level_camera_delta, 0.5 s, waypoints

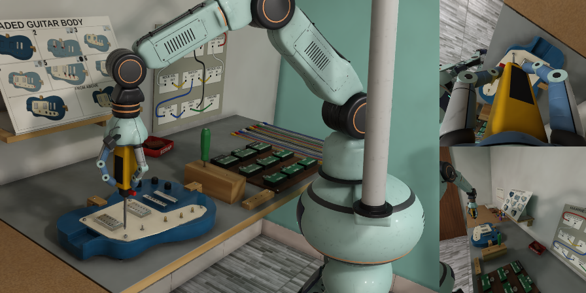R -177 469 1026, 1 100 -1, -75 2 66, 39, tips 0 -25 145, 28 11 146, -23 15 146. Base. Camera 626, 3 34 94, 100 -7 0

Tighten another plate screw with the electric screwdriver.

R501527501500504500485t500524488i467484481m531484480 B500500500
